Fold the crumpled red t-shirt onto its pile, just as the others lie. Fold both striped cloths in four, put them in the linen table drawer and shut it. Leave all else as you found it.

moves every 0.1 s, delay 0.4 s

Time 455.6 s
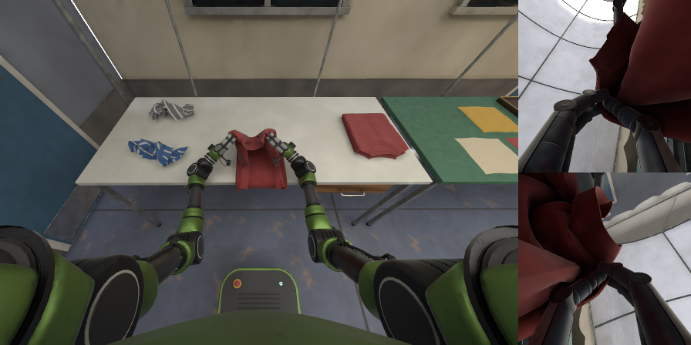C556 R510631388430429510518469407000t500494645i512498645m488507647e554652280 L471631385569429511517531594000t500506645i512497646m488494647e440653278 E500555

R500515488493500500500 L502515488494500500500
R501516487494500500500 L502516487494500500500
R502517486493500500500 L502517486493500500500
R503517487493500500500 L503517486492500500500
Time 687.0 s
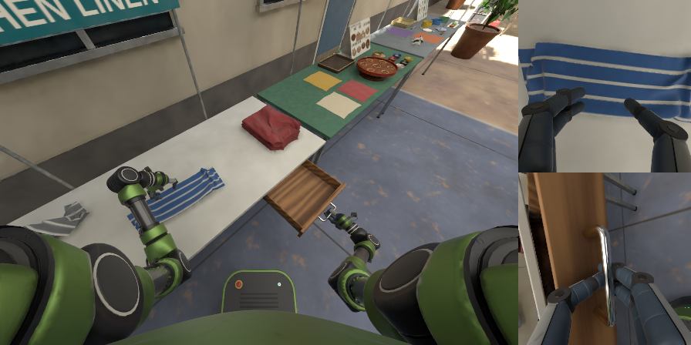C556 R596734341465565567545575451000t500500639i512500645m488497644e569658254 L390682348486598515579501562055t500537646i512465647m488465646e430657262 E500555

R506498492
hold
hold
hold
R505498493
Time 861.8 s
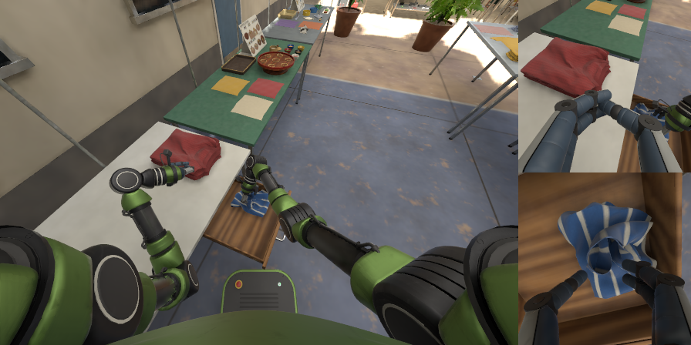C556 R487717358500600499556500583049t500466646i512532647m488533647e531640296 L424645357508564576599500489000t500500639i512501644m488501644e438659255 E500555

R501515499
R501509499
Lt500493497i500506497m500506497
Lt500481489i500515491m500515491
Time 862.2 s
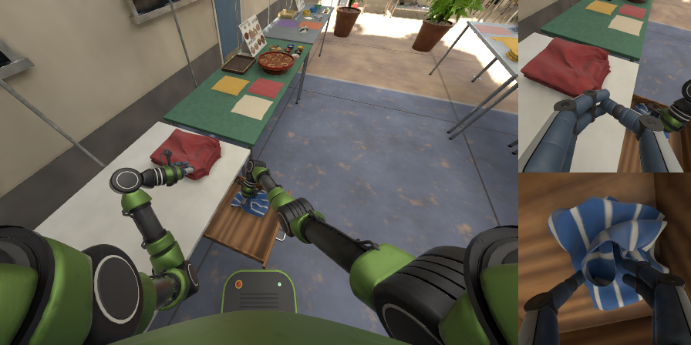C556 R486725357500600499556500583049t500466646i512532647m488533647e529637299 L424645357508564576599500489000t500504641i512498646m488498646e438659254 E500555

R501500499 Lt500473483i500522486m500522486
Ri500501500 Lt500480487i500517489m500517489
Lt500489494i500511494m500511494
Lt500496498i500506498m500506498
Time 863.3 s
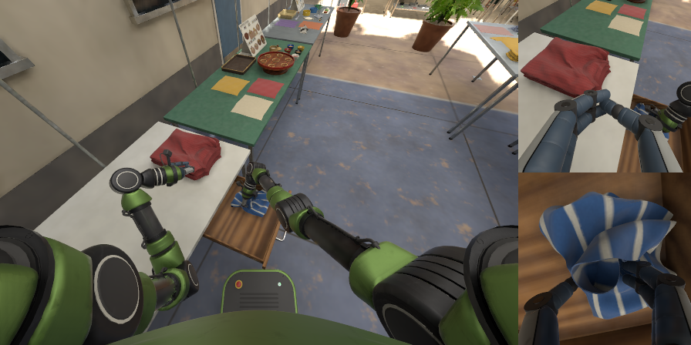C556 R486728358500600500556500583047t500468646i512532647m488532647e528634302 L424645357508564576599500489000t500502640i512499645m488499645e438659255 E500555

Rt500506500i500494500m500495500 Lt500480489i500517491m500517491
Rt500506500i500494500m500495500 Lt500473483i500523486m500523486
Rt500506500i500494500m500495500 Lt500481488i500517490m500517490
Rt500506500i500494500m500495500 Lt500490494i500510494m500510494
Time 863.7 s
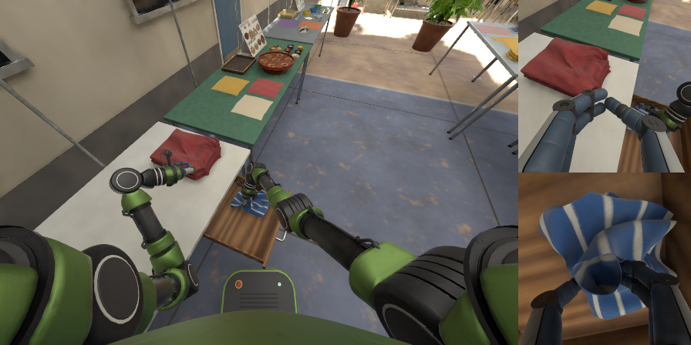C556 R486728358500600500556500583033t500476646i512526647m488525647e528634302 L424645357508564576599500489000t500509643i512495647m488495647e438659254 E500555

Rt500506500i500494500m500495500 Lt500496498i500505498m500505498
Rt500506500i500494500m500495500 Lt500501501i500500501m500500501
Rt500506500i500494500m500495500 Lt500507503i500495502m500495502
Rt500506500i500493500m500495500 Lt500507503i500495502m500495502
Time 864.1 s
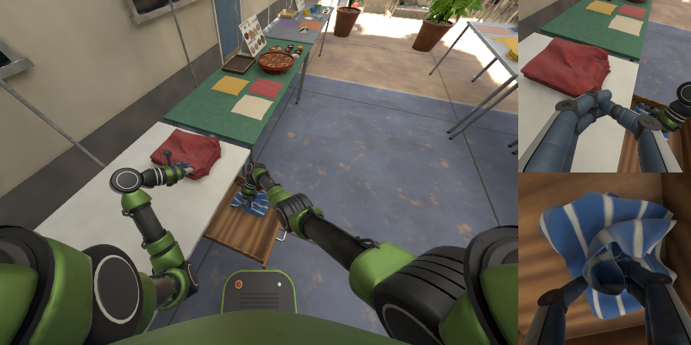C556 R486728357500600500556500583020t500483646i512519647m488519647e528634302 L424645357508564576599500489000t500500639i512501644m488501644e438659255 E500555

Rt500506499i500493499m500494499
Rt500507499i500493499m500494500
Rt500507499i500492499m500494500 Lt500501500i500501499m500501499
Rt500502499m500493499 Lt500487493i500512494m500512494
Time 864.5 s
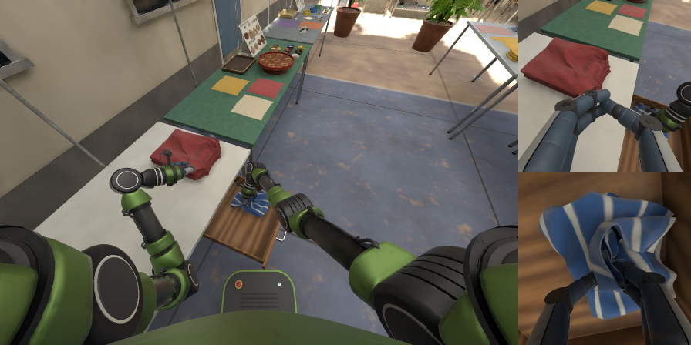C556 R486729357500600500556500583007t500490646i512513647m488514647e528634302 L424645357508564576599500489000t500502640i512499646m488499646e438659254 E500555

Ri500496498m500491498 Lt500476485i500521488m500521488
Rt500515493i500489494m500489495 Lt500476485i500520488m500520488
Rt500527485i500480489m500481490 Lt500486492i500513493m500513493
Rt500537476i500472484m500473484 Lt500493496i500507496m500507496
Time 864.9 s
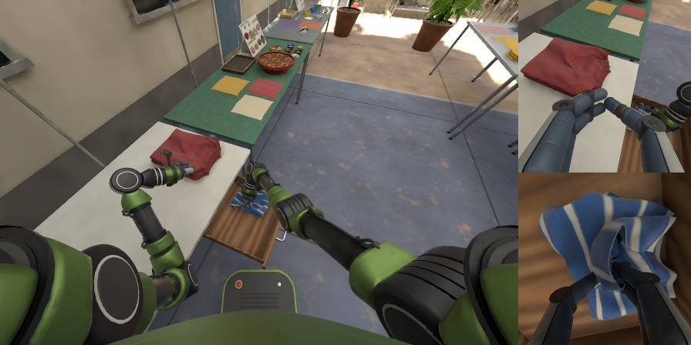C556 R486729357500600500556500583001t500492647i512509648m488511648e528634302 L424645357508564576599500489000t500508642i512496647m488496647e438659254 E500555

Rt500536475i500471484 Lt500499500i500502499m500502499
Lt500504502i500498501m500498501
Lt500508504i500495503m500495503
Lt500507503i500496502m500496502
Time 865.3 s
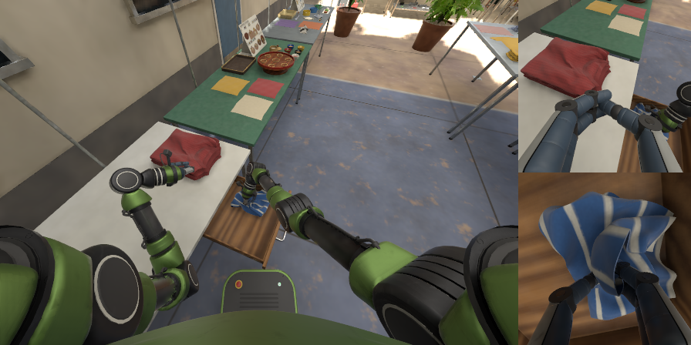C556 R486728357500600500556500583000t500492647i512508647m488509648e528634302 L424645357508564576599500489000t500500639i512501644m488501644e438659254 E500555

hold
hold
Lt500492497i500507497m500507497
R501498499500501500500 Lt500490496i500508496m500508496
R501495498500503500500 L502500498499499500500t500504501i500494500m500494500
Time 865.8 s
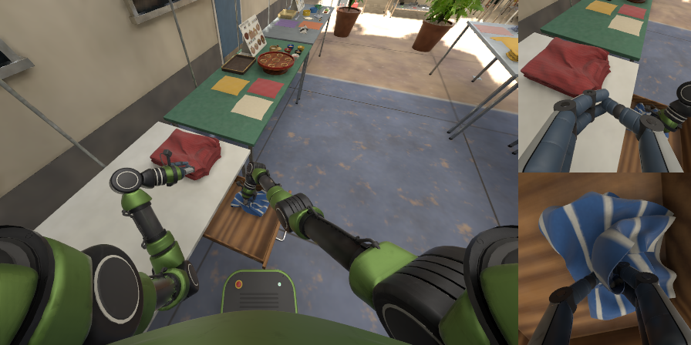C556 R486729357500600500556500583000t500493646i512507647m488509648e528634302 L424645357508564576599500489000t500506642i512496646m488496646e438659254 E500555

R502490498500505500500 L503500498498498500500t500523503i500476502m500476502
R503483497501509501500 L504501498497496500500t500529503i500471502m500471502
R505475496501513501500 L505502498496494500500t500523502i500475501m500475501
R506469494500517501500 L507503498494492501500i500487500m500487500
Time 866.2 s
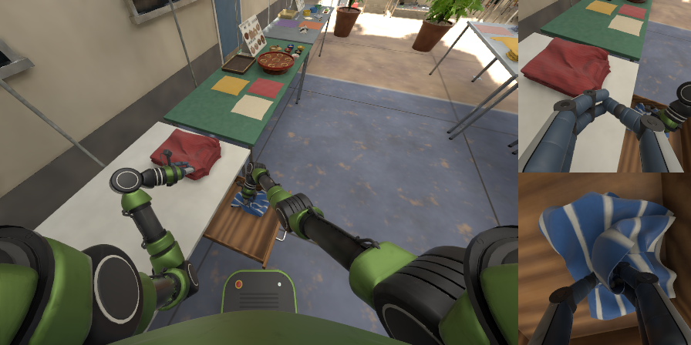C556 R486728357500600500556500583000t500493646i512507647m488509648e528634302 L424645357508564576599500489000t500505641i512498646m488498646e438659254 E500555

R508465493500520501500t500535476 L508504497493491500500
R510464492500521502500 L509505496492490500500i500498499m500498499
R512466491501521503500 L510506495492489500500
R515468489502521505500 L511507494492489499500t500499500i500500499m500500499
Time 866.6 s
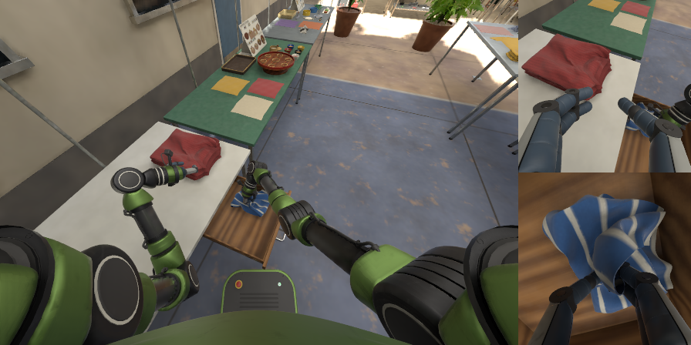C556 R487724357500600500563500578000t500493646i512507647m488509648e531639296 L425646357506566575600499493042t500531645i512472648m488472648e438659254 E500555

R518470488502521506500 L512508493492489499500
R520472487503521507500 L513509492491488498500
R520473487503520508500 L514510492491488498500
R521474486503520508500 L514510492491488498500
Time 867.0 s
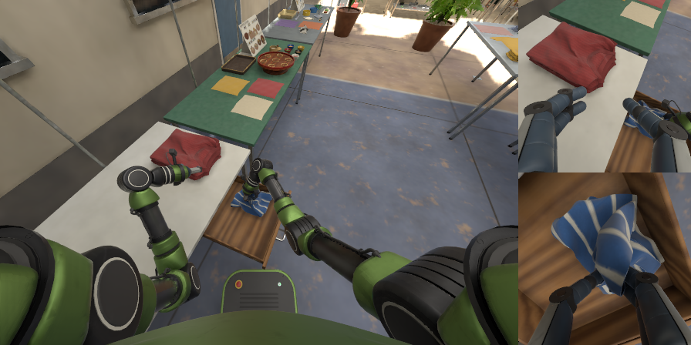C556 R489714355498600501578501562000t500493646i512507647m488509647e537647286 L427648356498572569600499503051t500535645i512466647m488466647e439659253 E500555

R521474486503520508500 L513510492491488498500
R521474486503520508500 L513510492491488498500
R521474486503520508500 L513510492491488498500
R522474486503520508500 L514511492491488498500
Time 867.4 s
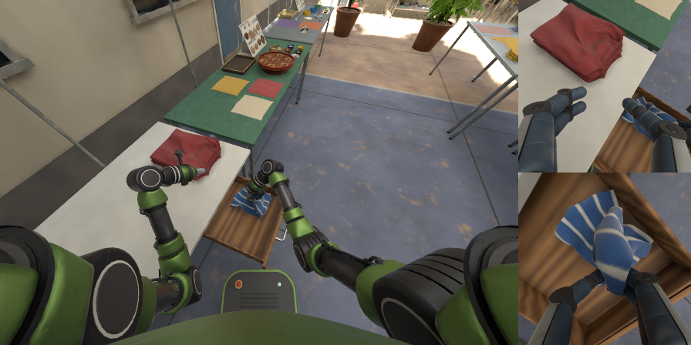C556 R495705352492600505590505543000t500493646i512507647m488509647e543653275 L431651354491579561599499516050t500534645i512467646m488467646e441659252 E500555

R523475485503520509500 L516512492491487497500
R526476484503520510500 L519515492491487496500
R529478483503519511500 L522517492491486495500
R531479482502518512500 L524520492490485494500
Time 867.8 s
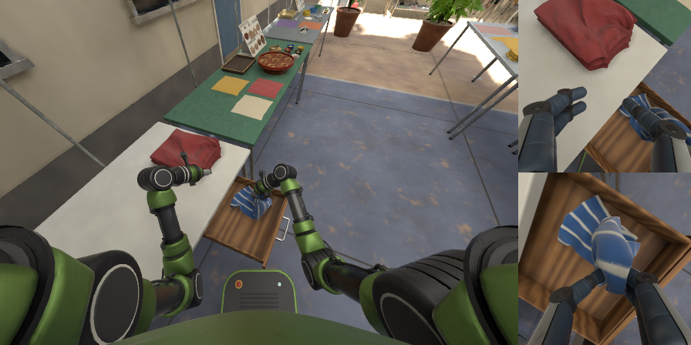C556 R501696348485598511597513523000t500493646i512507647m488509647e549657264 L434655352485584552596499529050t500534645i512467646m488467646e442659250 E500555

R533480482502518513500 L525521493490485494500
R534481482502518513500 L526522493490485493500
R535481481502518513500 L527523494490485493500
R535482481502517513500 L527523493490484493500
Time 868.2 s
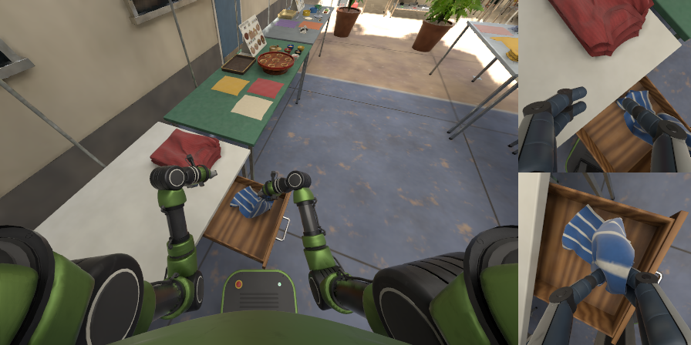C556 R509689344477596518597523502000t500493646i512507647m488509647e553659251 L440659349482590540590499543050t500534645i512467646m488467646e443659249 E500555

R534482481502516512500 L527524494490484493500
R534484481502514512500 L527525494490485493500
R533487481503512511500 L527528495491486493500
R533490482503508510500 L528531496492487493500
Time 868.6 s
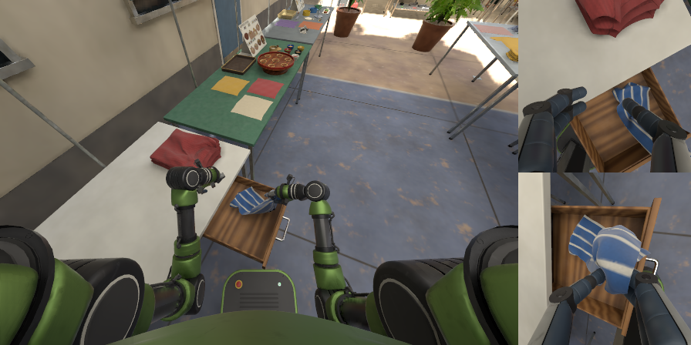C556 R519683338468591525592536484000t500493646i512507647m488509647e554659238 L448667347483595527582499557050t500534645i512467646m488467646e444659249 E500555

R533493483503505508500 L529533497492487493500
R533495483503502507500 L529535497492488494500
R532497484503501507500 L528535498493488494500
R529498485502500506500 L526533498494490494500
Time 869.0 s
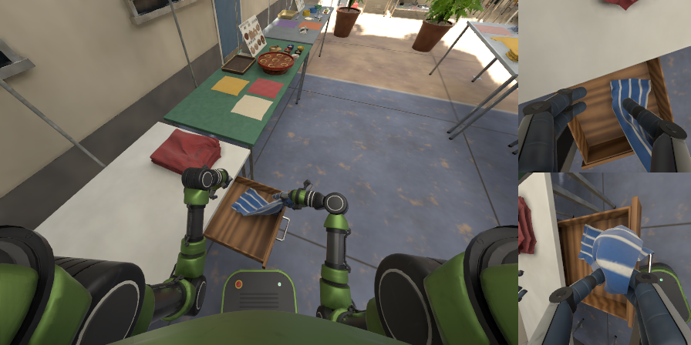C556 R530677333461586533582549471000t500493646i512506647m488508647e551658227 L456675345487598513571500570050t500534645i512467646m488467646e444659249 E500555

R525498487502500505500 L522529498495491495500
R519498490501500504500 L517522498496493496500
R513499493 L512514498
hold
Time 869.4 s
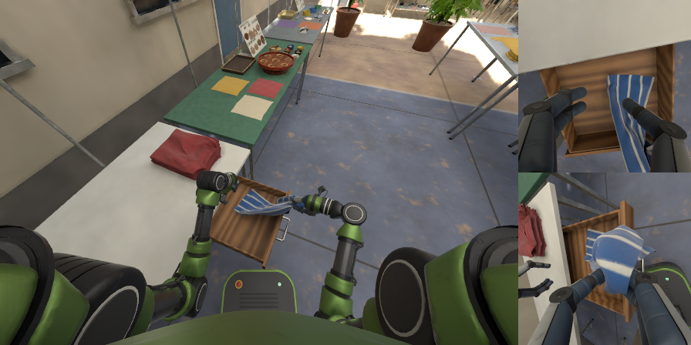C556 R540676328455581537576557469000t500493646i512506647m488508647e546657223 L466686344493600503561502579050t500534645i512467646m488467646e445659249 E500555

L503503499
hold
hold
hold
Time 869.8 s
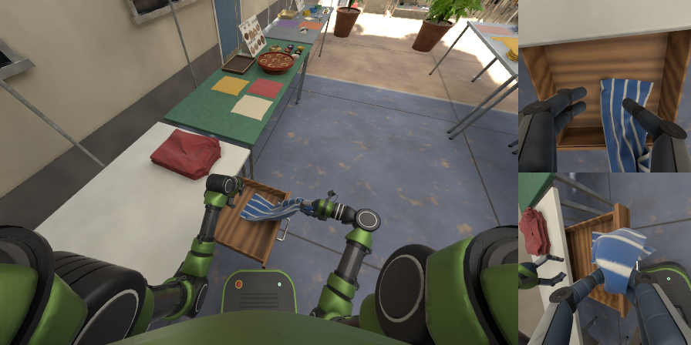C556 R547675324451578539573561470000t500493646i512506647m488508647e543657225 L472694344497600497554504584050t500534645i512467646m488467646e445659249 E500555

hold
hold
hold
hold
L500503498500499500500
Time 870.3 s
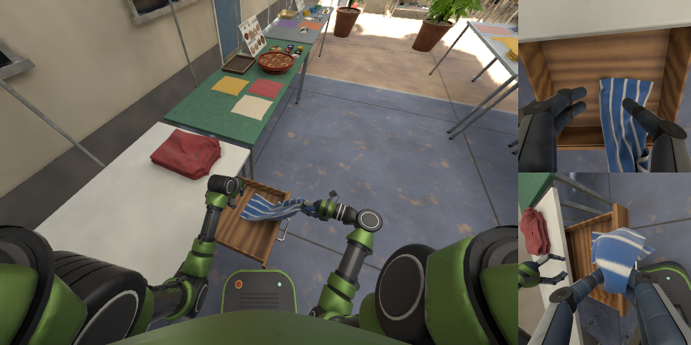C556 R547675324450578539573561470000t500493646i512506647m488508647e543657225 L473695344498600497553504584050t500534645i512467646m488467646e445659249 E500555

L500508497
L502518495
L503526493500498500500
L504535490500497500500
L504542488500497500500
L505545487500497500500
L505547487500497500500
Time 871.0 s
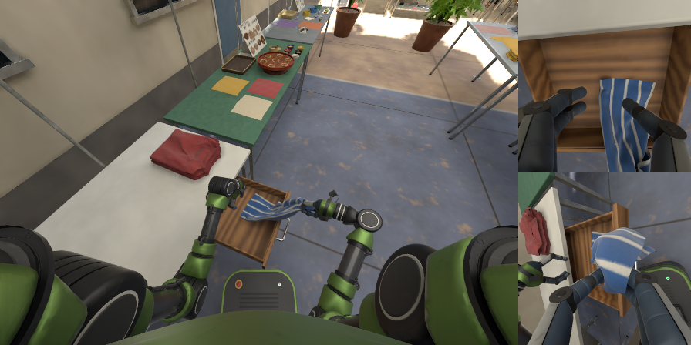C556 R547675324450578539573561470000t500493646i512506647m488508647e543657225 L473698343498600497553504585050t500534645i512467646m488467646e445660248 E500555

L505547487501497499500
L505546488501497499500
L504542489501497500500
L503537490500497500500
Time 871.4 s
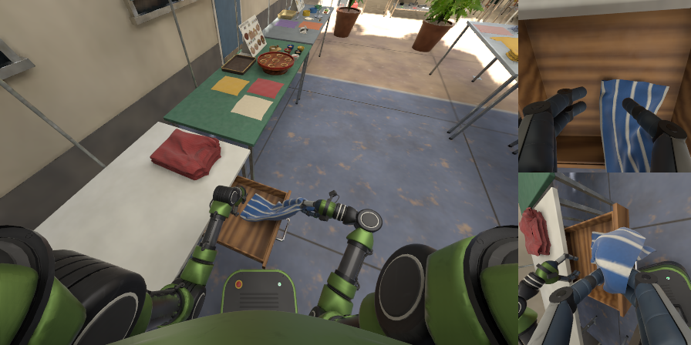C555 R547675324450578539573561470000t500493646i512506647m488508647e543657225 L474711340498600496550505587050t500534645i512467646m488467646e444660244 E500555

L502529493
L501523495
L500518497
L500515498
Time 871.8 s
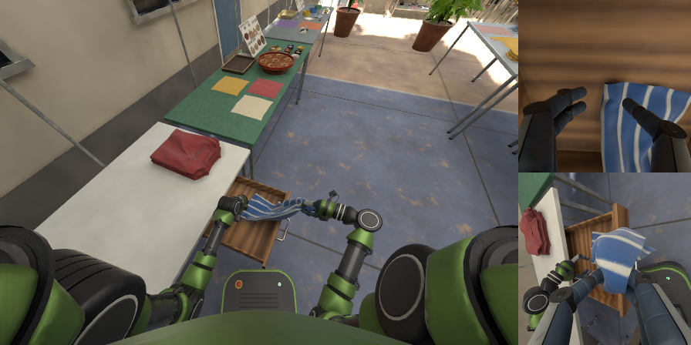C555 R547675324450578539573561470000t500493646i512506647m488508647e543657225 L476726336498600496547504588050t500534645i512467646m488467646e443660241 E500555

L500513499
L500511499
L499512498t500502501
L499512497t500504502
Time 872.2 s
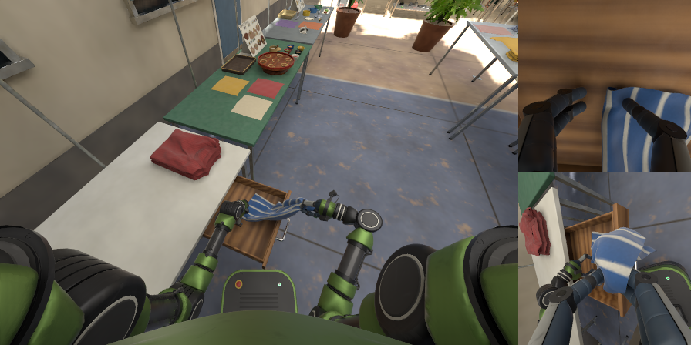C555 R547675324450578539573561470000t500493646i512506647m488508647e543657225 L476733335498600496546504589050t500534645i512467646m488467646e443660241 E500555

hold
Lt500507503
Lt500508503
Lt500509503
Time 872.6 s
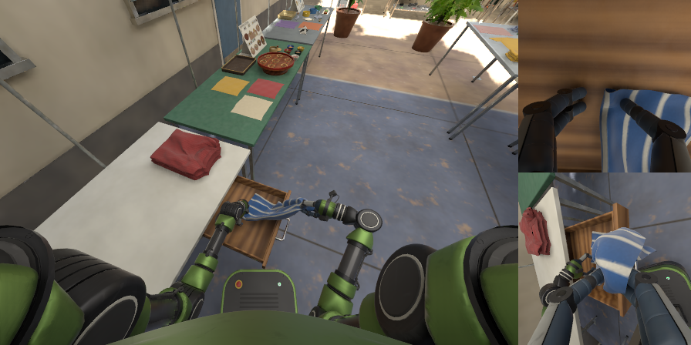C555 R547675325450578539573562470000t500493646i512506647m488508647e543657226 L477735337499600498546502589046t500530644i512467646m488467646e443660242 E500555

Lt500510503
Lt500510503
Lt500511503
L499510496t500512503
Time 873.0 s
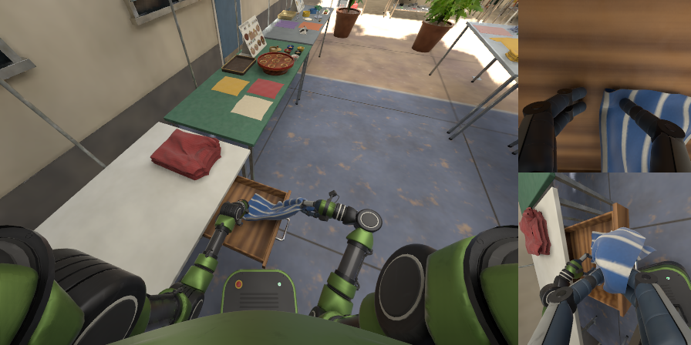C555 R547675325450578539573562470000t500493646i512506647m488508647e543657226 L477735337499600500546501589046t500530644i512467646m488467646e443660242 E500555

L499509497t500512503
L499507497t500513503
L499505498t500513503
L499503498
L499503498t500512502
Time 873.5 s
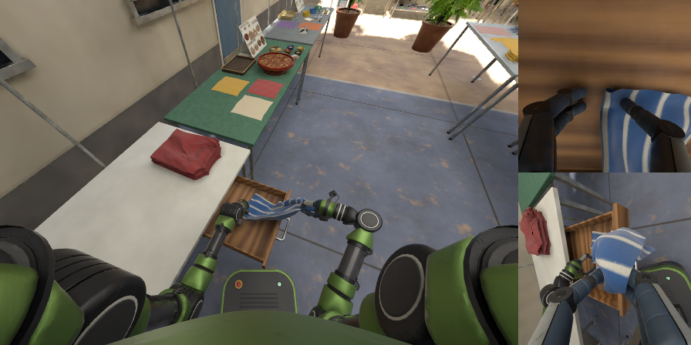C555 R547675325450578539573562470000t500493646i512506647m488508647e543657226 L477734336500600500546501589047t500531645i512467646m488467646e443660241 E500555

L499503499t500510501
hold
Lt500505500
Lt500503500
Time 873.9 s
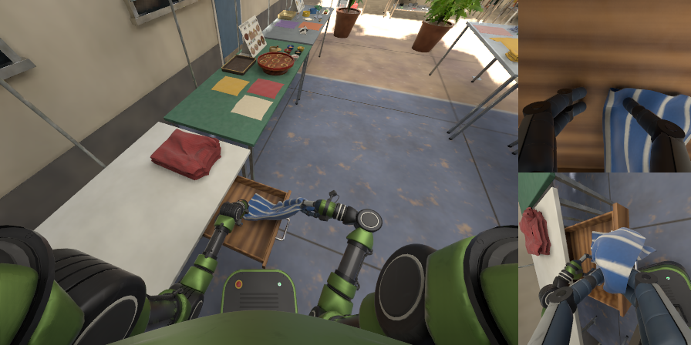C555 R547675325450578539573561470000t500493646i512506647m488508647e543657226 L477734336499600499546501589052t500536647i512467646m488467646e443660241 E500555

Lt500502500
Lt500501500
Lt500499500
Lt500499500
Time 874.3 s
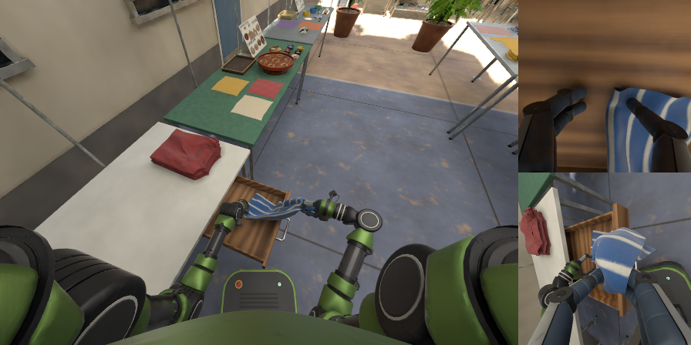C555 R547675324450578539573561470000t500493646i512506647m488508647e543657226 L476734336499600498546502589056t500540647i512467646m488467646e443660241 E500555

Lt500496499i500505500m500505500
L500504499t500495499
L500503500i500505500m500505500
L501503501t500495500i500505500m500505500
L501503501t500495500i500505500m500505500
L501503501t500495500i500505500m500505500
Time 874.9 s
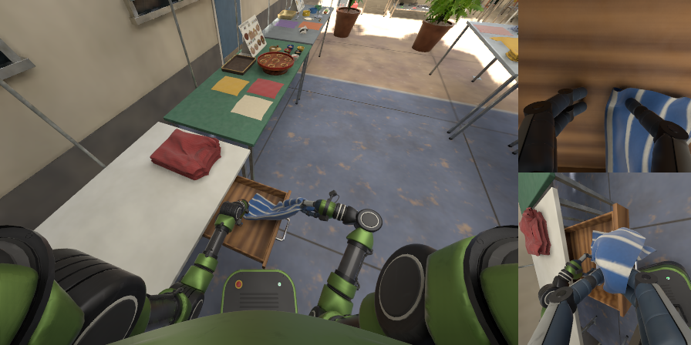C555 R547675324450578539573561470000t500493646i512506647m488508647e543657225 L476734336499600498546503589052t500538646i512469646m488469646e443660241 E500555

L501503501t500495500i500505500m500505500
L501503501i500505500m500505500
L501503502t500496500i500505500m500505500
L501503502t500496500i500505500m500505500
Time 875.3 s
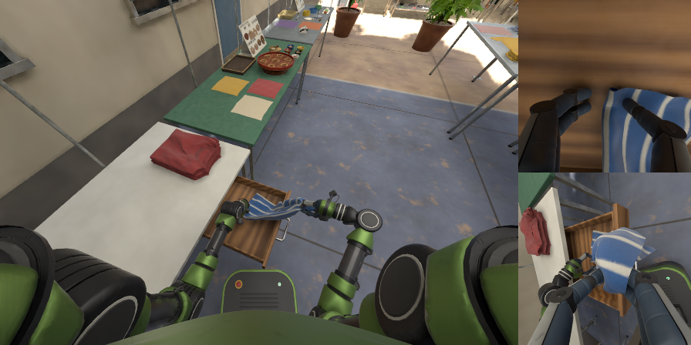C555 R547675324450578539573561470000t500493646i512506647m488508647e543657225 L477734337499600497546503589042t500534645i512475646m488475646e443660242 E500555

L501503502t500496500i500505500m500505500
L501503502t500496501i500505500m500505500
L501503501t500497501i500505500m500505500
L501503501t500497501i500505500m500505500
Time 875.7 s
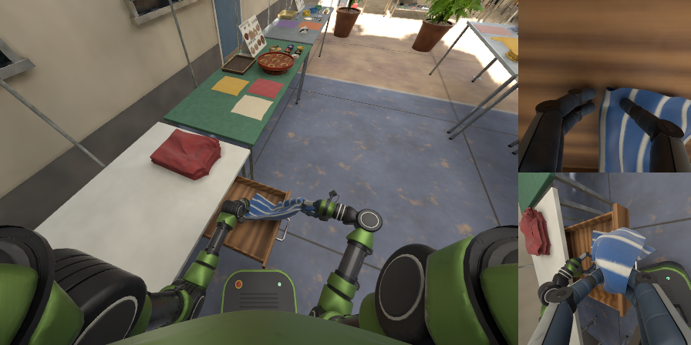C555 R547675324450578539573561470000t500493646i512506647m488508647e543657225 L478734338499600497546503589032t500529645i512480646m488480646e444660243 E500555

L501503501t500496500i500505500m500505500
L501503502i500505500m500505500
L501503502t500496501i500505500m500505500
L501503502t500497501i500505500m500505500
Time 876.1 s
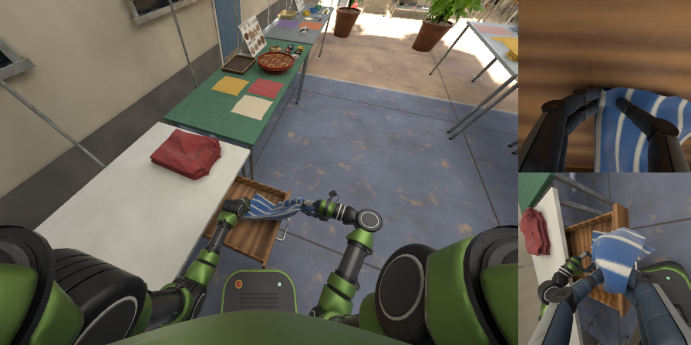C555 R547675324450578539573561470000t500493646i512506647m488508647e543657225 L478734339499600497546503589021t500524645i512486647m488486647e444660245 E500555

L501503502t500497501i500505500m500506500
Lt500496500i500506499m500506499
Lt500495500i500507499m500507499
Lt500495500i500507499m500507499
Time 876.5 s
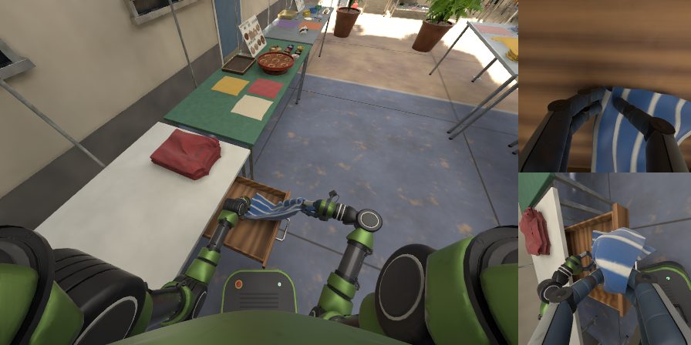C555 R547675324450578539573561470000t500493646i512506647m488508647e543657226 L479734340499600497546503589012t500520645i512491647m488490647e445660246 E500555

hold
hold
Lt500491496i500507496m500508496
Lt500479490i500517491m500517491
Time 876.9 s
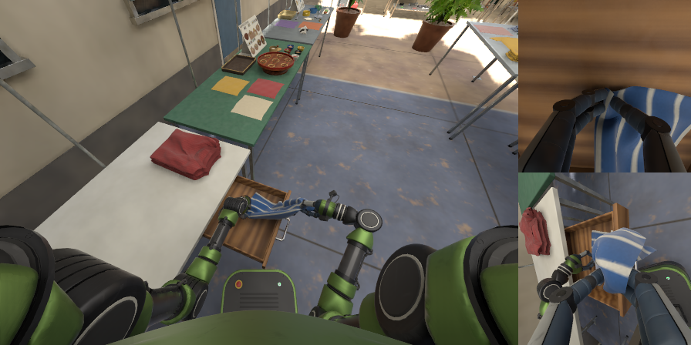C555 R547675324450578539573561470000t500493646i512506647m488508647e543657225 L479734341499600497546503589002t500515645i512497647m488496647e445660247 E500555

Lt500470482i500524485m500525485
Lt500470482i500524485m500524485
hold
Li500522486
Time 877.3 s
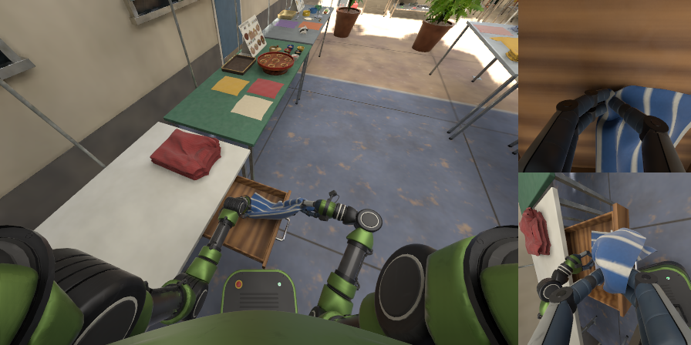C555 R547675324450578539573561470000t500493646i512506647m488508647e543657225 L479734341498600497546504589000t500513645i512500646m488499646e445660247 E500555

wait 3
R500499499500501501500 L500497499
R500498499499502502500 L500492498
R500496499498504503500 L501483498501500499500
R500494499496506504500 L501474498t500472483
R500492498494508505500 L501464498502499498500
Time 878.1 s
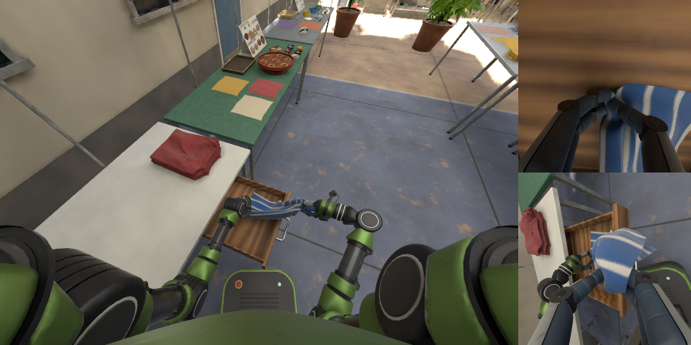C555 R547675324450578539573561470000t500493646i512506647m488508647e543657225 L479734341498600496546504589000t500511644i512502645m488501645e445660247 E500555

R500491499493509506500 L501458499502499498500
R500490500493510506500 L501454499502499498500
R501490501493511507500 L500453499502500498500
R502490503492511507500 L499452499503500497500
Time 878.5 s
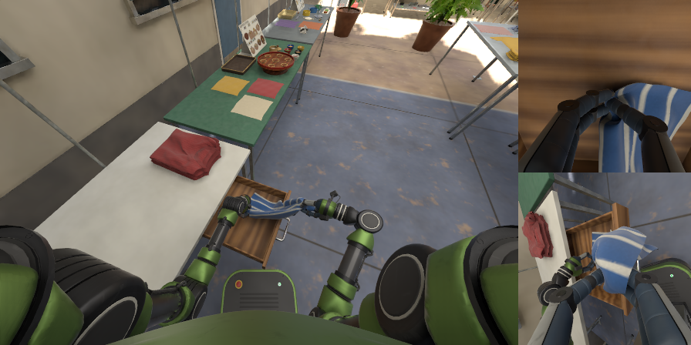C556 R547674324449577539569563465000t500493646i512506647m488508647e542657225 L479729340499600497546503589000t500511644i512502645m488501645e445660245 E500555

R504489506491512508500 L497452500504499496500
R506488510491513508500 L495453500506499494500
R508488513491514509500 L493453501507499493500
R509488515491514509500 L491454501507499493500
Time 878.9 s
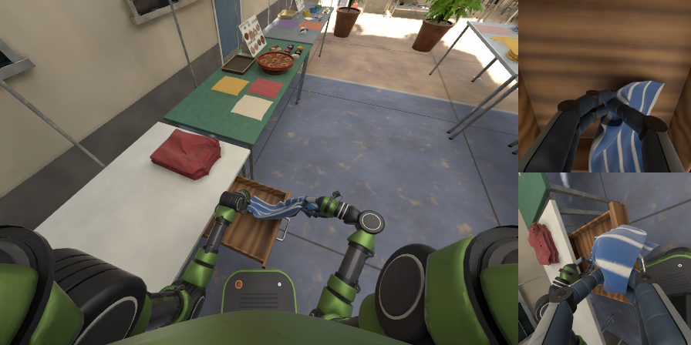C556 R548671325448577538561564453000t500494646i512506647m488508647e542657224 L480715340501600500545500589000t500511644i512502645m488501645e444660243 E500555

R510488516491514509500 L490453502508498493500
R511488517490514508500 L490454503508498492500
R511488517490514508500 L489455504507498492500
R511488517491513508500 L489456508507499493500
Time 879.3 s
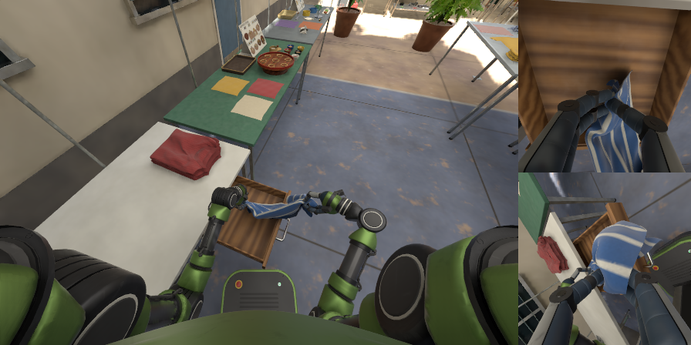C555 R550668328447576537547563439000t500494646i512506647m488508647e543657225 L478700341508600506544491589000t500511644i512502645m488501645e443660240 E500555

R510488516491513508500 L488457513507499493500
R510488515492512508500 L488460518507499494500
R509489515492512507500 L487462522506499494500
R509489515492511507500 L486464525506499494500
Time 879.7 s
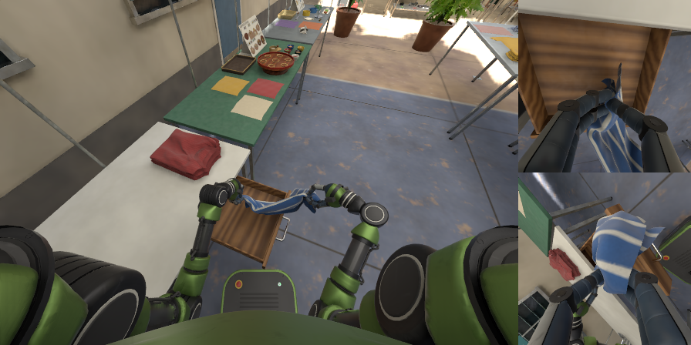C555 R553664334445575537531560426000t500494646i512506647m488508647e545658229 L475686342516598514541480589000t500511644i512502645m488501645e443659237 E500555

R509489515492511507500 L485465527506499494500
R509489515493511507500 L485465528506499495500
R509489514493511507500 L486466528505499495500
R509490513493510506500 L487468526505499495500
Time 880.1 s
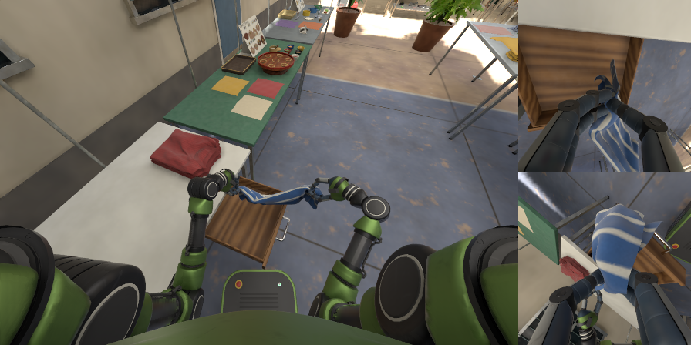C555 R556661339444574538516554418000t500494646i512506647m488508647e548659233 L472673348522595521538471588000t500511644i512502645m488501645e444660241 E500555

R508491512494509505500 L488471523505499495500
R506493509495507504500 L491478517
R504494506497505503500 L493484512503499498500
R502496503498503502500 L496490506
